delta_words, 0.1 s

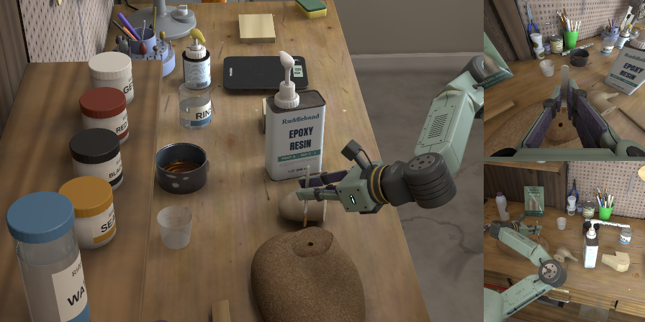R 117 901 1137, -73 47 49, 55 -1 84, 8. Base. Camera 1980, 0 59 81, 100 0 0

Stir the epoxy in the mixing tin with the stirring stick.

R left 44 up 2 away 47 tipnear 1 cw 3 close 8 B500500500
